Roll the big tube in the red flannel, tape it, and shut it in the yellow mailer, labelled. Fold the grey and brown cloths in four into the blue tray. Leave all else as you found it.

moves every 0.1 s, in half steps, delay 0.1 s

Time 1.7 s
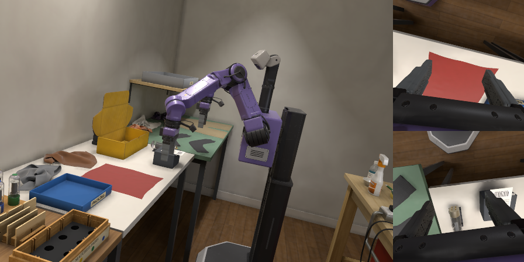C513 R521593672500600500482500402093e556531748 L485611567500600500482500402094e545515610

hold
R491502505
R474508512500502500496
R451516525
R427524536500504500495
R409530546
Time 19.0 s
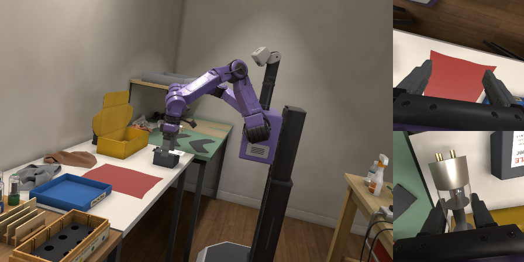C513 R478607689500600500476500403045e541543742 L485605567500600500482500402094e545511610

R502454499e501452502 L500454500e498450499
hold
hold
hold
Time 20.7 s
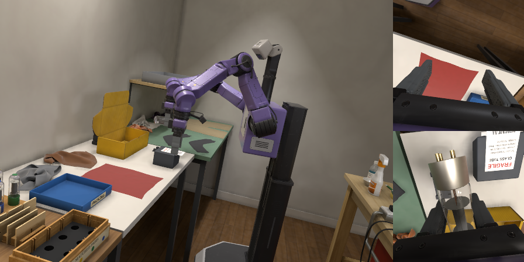C513 R474600673500600500488500401045e530535734 L494598554500600500494500400094e549503603

R499498498 B504500568
R501498498500498500500 L501500498 B505500573
B505500578
B506500582
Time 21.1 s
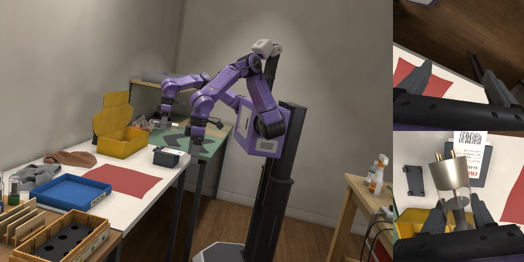C513 R470600648500600500506500400045e515535718 L513598535500600500512500401094e557503593

L502500499 B506500586
B506500589
B506501590
R502498499 B506501591
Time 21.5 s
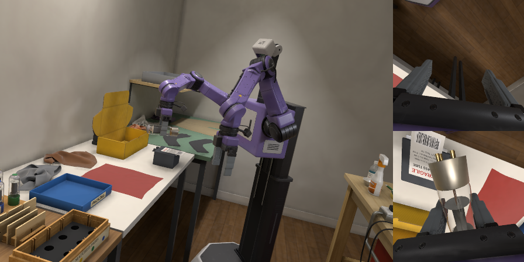C513 R473600616500600500530500405045e500535695 L540599516500600500535500406094e570502582

B506501592
B506501591
B506501590
B506501587
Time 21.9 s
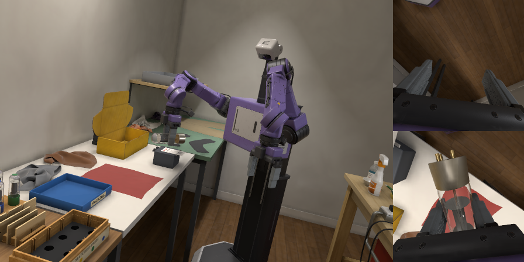C513 R484600583500600500553500415045e490535666 L575598503500600500557500418094e587502575

B505501584
B505501579
B505501575
B505501570
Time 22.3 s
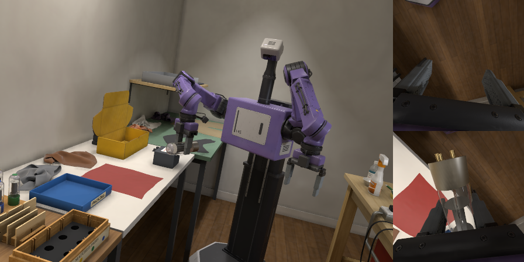C513 R504600554500600500573500432045e488535632 L612599499500600500577500436094e607502572

R498498501 B504500564
B503500557
R499498502 B503500550
L499498502 B503500542
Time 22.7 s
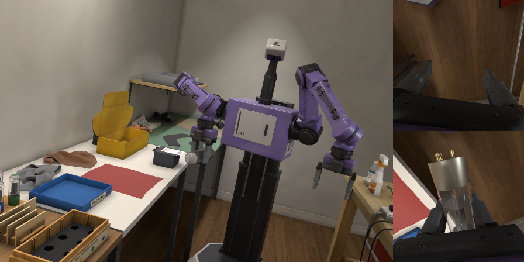C513 R521600537500600500584500445045e492535613 L637599502500600500586500450094e618502573

B502500534
L496500499 B502500526
R497498503 B501500518
R497498503499502498500 L496498499 B501500509
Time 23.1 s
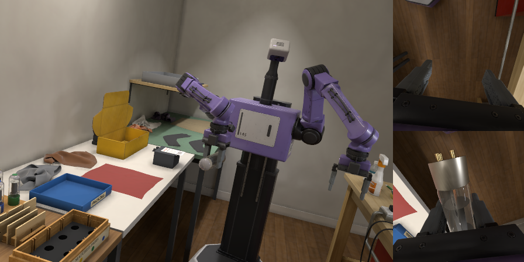C513 R530600530500600500588500453045e494535604 L649598506500600500591500458094e624502574

B504500502
B513500500
R498500499500500500500 L498500499 B525500499
B538500499
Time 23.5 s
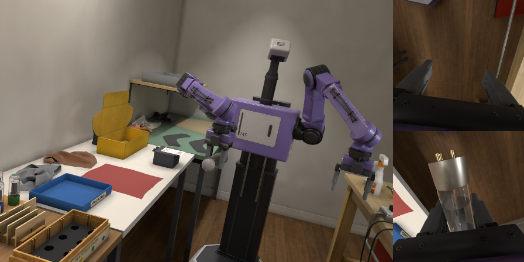C513 R531600528500600500588500453045e493535602 L650598505500600500591500459094e623503573

B549500499
B558500499
B565500499
B569500499
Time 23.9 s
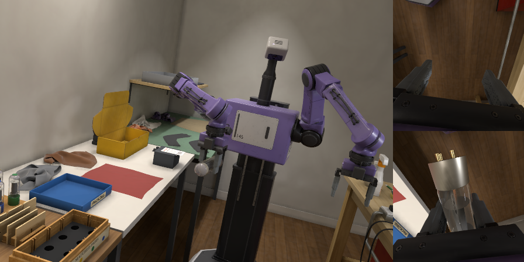C513 R522600508500600500588500453045e483535580 L641598485500600500591500459094e613503550

R500500500 L500500500 B572500500
B572500500
B569500500
B563500500
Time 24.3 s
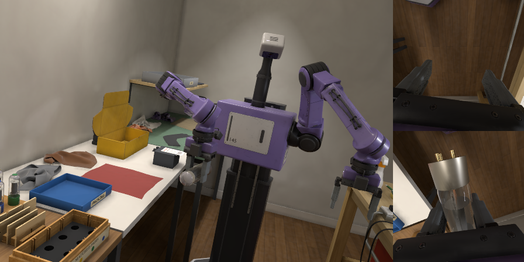C513 R511600486500600500588500453045e474535560 L630598462500600500591500459094e604503531

B556500500
B547500500
B537500500
B524500500
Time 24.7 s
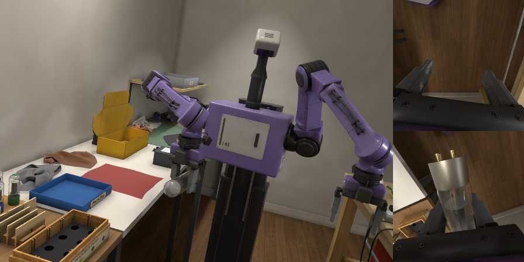C513 R502601464500600500588500453045e465535539 L621599441500600500591500459094e595503510

B512500500
B503500497
B500500491
B500500483
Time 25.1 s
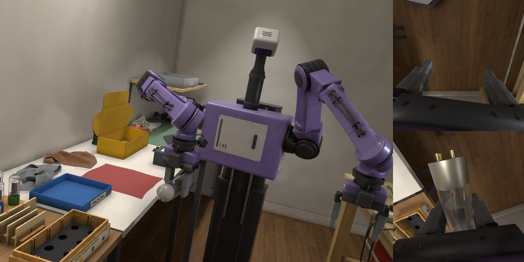C513 R499600459500600500588500453045e462535534 L617599435500600500591500458094e591503504

B501500474
R495502497 L495502497 B502500465
R496500501 L496500499 B503500457
B503500450
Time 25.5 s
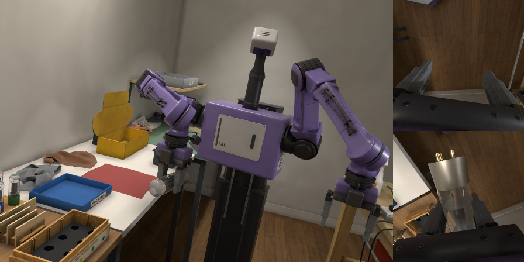C513 R491600463500600500585500448045e459535540 L608599432500600500588500453094e587503502

B503500444
R499498502 L498498501 B504500437
B505500431
B505500426
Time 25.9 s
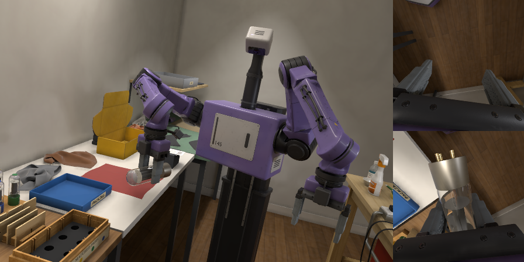C513 R472600477500600500575500433045e453535561 L582598426500600500579500438094e571503498

B505500421
L499498502 B505500417
B505500413
B505500411
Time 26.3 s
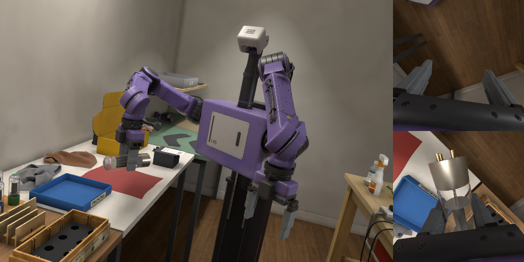C513 R451600498500600500558500419045e451535585 L547598424500600500563500422094e552503497

L498500501 B506500409
B506500408
R501498502 B506500408
B506500408
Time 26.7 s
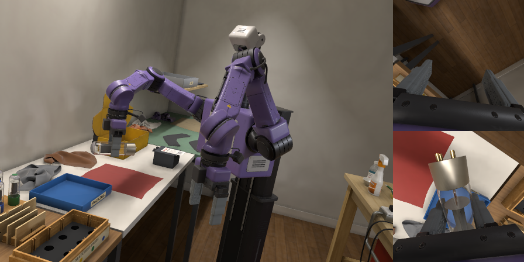C513 R436600524500600500539500408045e454535605 L513598430500600500545500411094e536503500

B506500409
R501498502 B506500411
B506500414
B506500417
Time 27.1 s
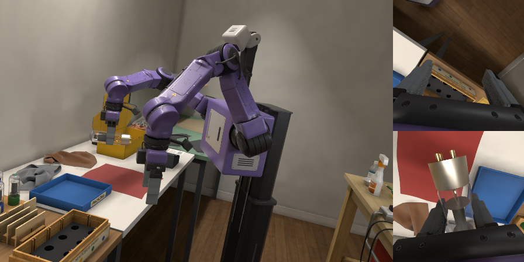C513 R425600556500600500515500401045e464535630 L477598446500600500521500402094e517503508

L502500499 B505500421
B504500426
R502498499 B504500432
R501498498 L504498499 B504500439
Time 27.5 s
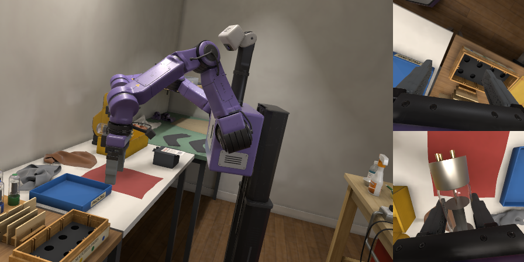C513 R423600589500600500491500400045e480535654 L447599470500600500497500400094e500503521

B504500446
L501500498 B504500452
B503500459
R501498498 L501500498 B502500467
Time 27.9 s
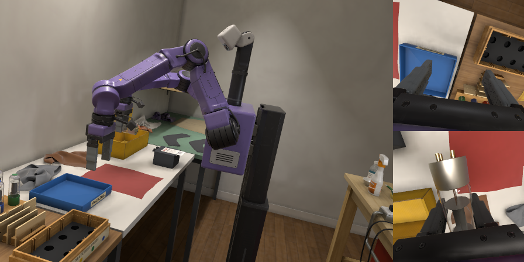C513 R426600607500600500478500402045e488535662 L434598486500600500484500401094e493503528

B502500476
B501500485
R499498496 L503500495 B501500493
hold
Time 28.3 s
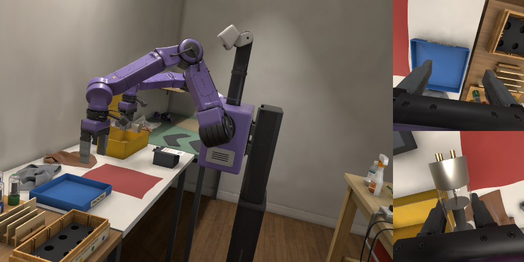C513 R428600616500600500471500404045e495535666 L427598495500600500476500403094e490503533

hold
hold
hold
R504502493500508500500
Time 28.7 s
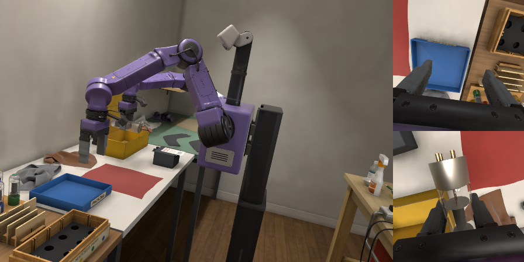C513 R428600616500600500470500405045e495535666 L427598495500600500476500403094e489502533

R508508483500516500500
R512516469500528500500
R515522460500538500500
R517524453500544500500
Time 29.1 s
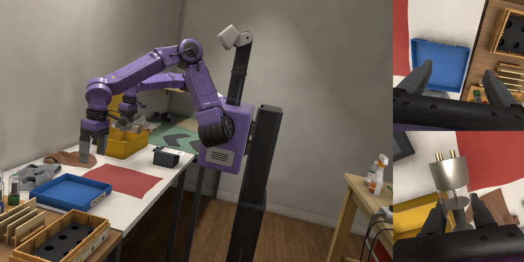C513 R429602614500600500462500408045e494535666 L427598495500600500476500403094e490502533

R521526450500548500500
R521526450500550500500
R523528450500550500500
R521526450498550501500
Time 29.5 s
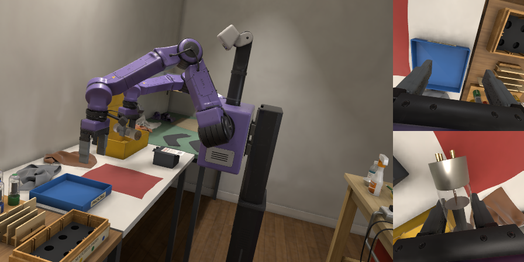C513 R432606606500600500440501420045e492537663 L427598495500600500476500403094e490502533

R521526450498550501500
R521526450498550501500
R521528450500550500500
R521528450500550500500
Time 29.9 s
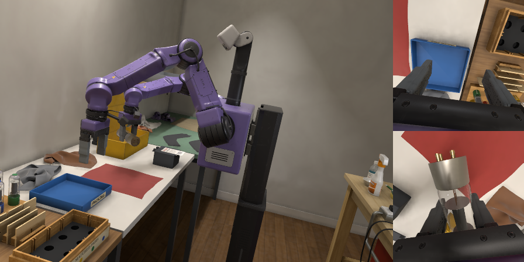C513 R435610599500600500421500439045e490538660 L427598495500600500476500403094e490502533

R521526450500550500500 L500500500
R520526448500548500500
R521526450500548500500
R521528450500550500500
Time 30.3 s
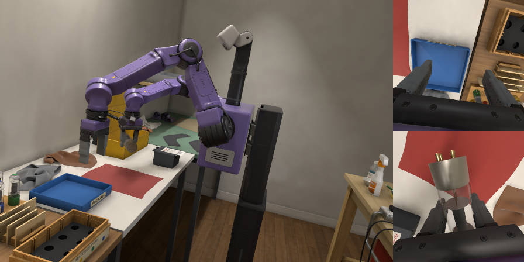C513 R438615591500600500408500462045e488540656 L427598495500600500476500403094e489502533

R521528450500550500500
R520528448500550500500
R518526449500550500500
R520526448499550502500
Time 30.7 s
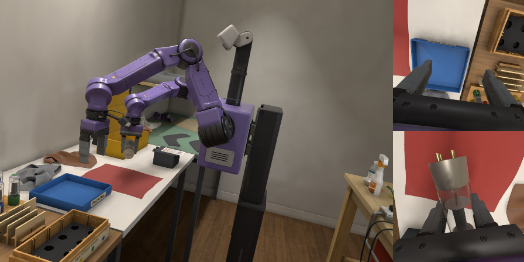C513 R441619583501600500401501487045e486543652 L427598495500600500476500403094e489503533

R520528448499550502500
R521528450500548500500
R519530453500546500500
R519550457500534500500
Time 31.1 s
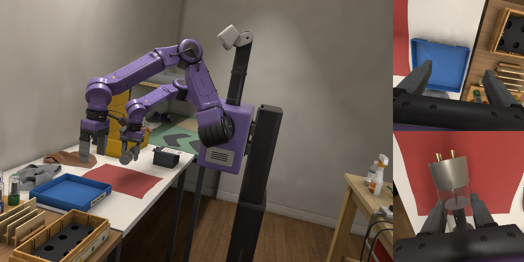C513 R444623575500600500401500514045e484546646 L427598495500600500476500403094e489503533

R518572463
R515578473500510500500
R511570482
R507546489
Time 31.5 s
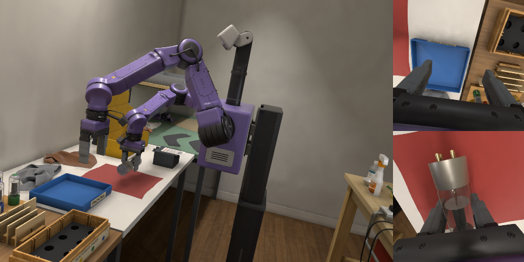C513 R446633570500600501403500526045e482551641 L427598495500600500476500403094e489503533

R505524494
hold
hold
hold
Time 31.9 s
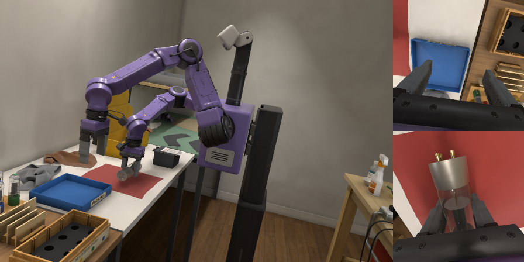C513 R447638569500600500404500526045e482555640 L427598495500600500476500403094e489502533

hold
R500502500
R500508500
R500516500
R500522500
R500524500
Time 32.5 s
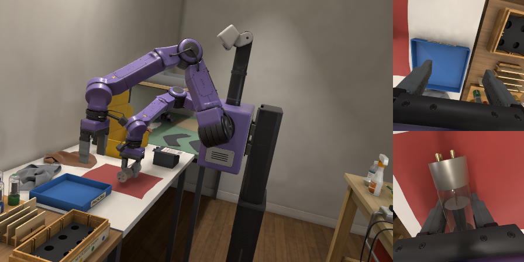C513 R447639569500600501404500526045e482555640 L427598495500600500476500403094e489502533

R500526500
R500522500
R502518499
hold
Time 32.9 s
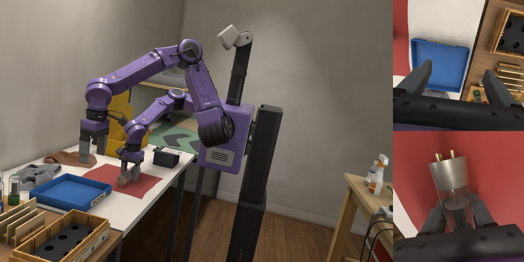C513 R447643569500600500404500526045e481558639 L427598495500600500476500403094e489502533

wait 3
R500500500500500500510
hold
R500500500500500500506
hold
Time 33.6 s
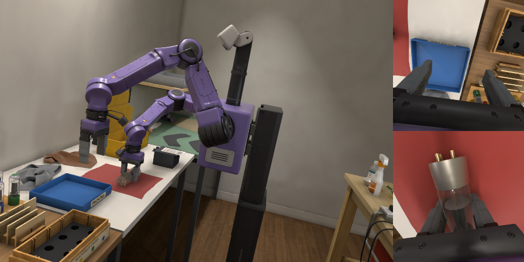C513 R447644569500600500404500526045e481558639 L427598495500600500476500403094e489502533

hold
hold
R501500502500500500508
hold
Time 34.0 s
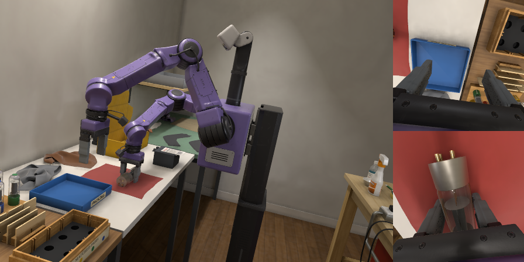C513 R447644569500600500404500526052e481559639 L427598495500600500476500403094e489502533

hold
R500500500
R500500500500500500508
hold
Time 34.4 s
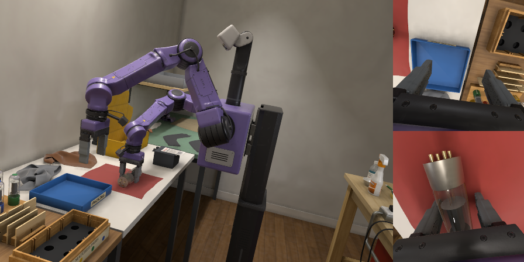C513 R447644569500600500404500526067e481558639 L427598495500600500476500403094e489502533

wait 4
R500490500
R500480500
R500464500
R500452500
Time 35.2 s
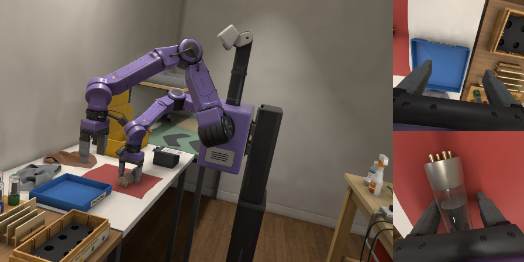C513 R447643569500600500404500526067e481558639 L427598495500600500476500403094e489502533

R502444499
R500442500
R500448500
R500458500
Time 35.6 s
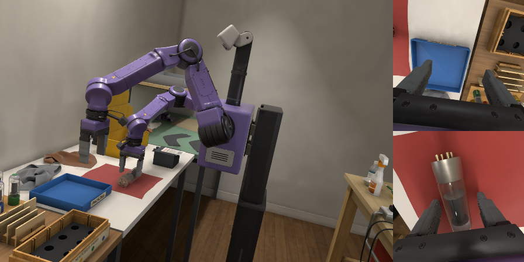C513 R447636569500600500404500526067e482554640 L427598495500600500476500403094e489502533

R500472500
hold
hold
hold
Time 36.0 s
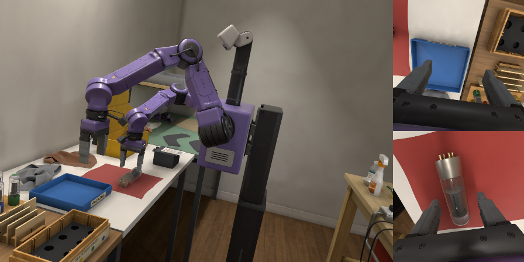C513 R447630569500600500404500526067e482551641 L427598495500600500476500403094e489503533

hold
R507500502500492500500 L507504508500500500497
R512498507500484500496 L515510516500500500491
R523496514500472500500 L528518531
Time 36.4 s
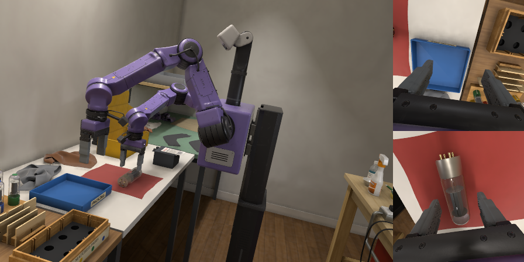C513 R447630569500600500403500525064e482551641 L427599495500600500476500403085e490502533

R528494519500464500496 L537522541500502500494
R534492523500456500500 L543526548
R536492523500454500496 L546528551500502500495
R538492522500452500500 L546530551
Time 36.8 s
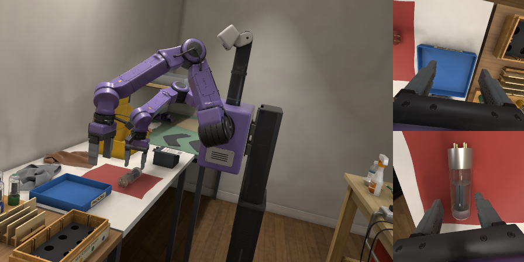C513 R452629572500600500400500503055e483548646 L433603502500600500475500403074e494502538

R538492522500452500496 L546530551500500500494e534488511
R536492523500452500500 L546530551e535484498
R536492523500452500496 L546530551500500500494e534482488
R536492523500452500500 L547530553
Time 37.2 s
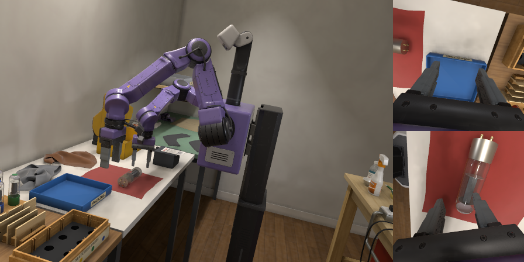C513 R457628575500600500402500481047e485546649 L439607509500600500475500403062e498500539

R538492522500452500496 L547530553500502500494e528488496
R536494523502452499500 L547530553e527490492
R535498521502452499500 L547530553502502499494e523488487
R533504519502452499500 L546530551e521492492
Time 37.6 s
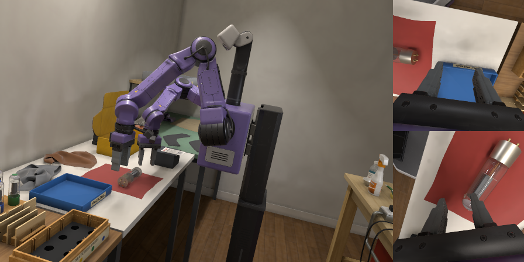C513 R463627579499600500410499456043e486544654 L446612517500600499475499403050e503498539

R530510516499452498496 L546530551502500499494e519492492
R527514515499452498500 L546530551e516494491
R527516513499454498500 L546532551500502500495e511494488
R527516513500452500500 L544534550e506496492
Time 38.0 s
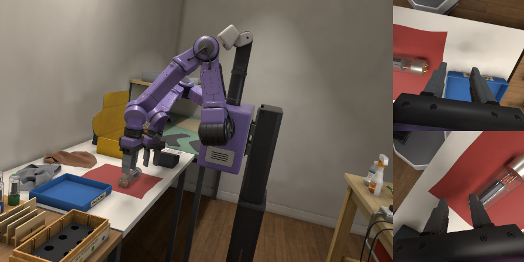C513 R467628581500600500424500435039e487543657 L454616525500600500474500403039e506497538

R526514511500452500496 L541538546
R527514513500452500500 L535546540
R527516513500452500500 L527556534502500499496
R527516513500452500500 L521564529
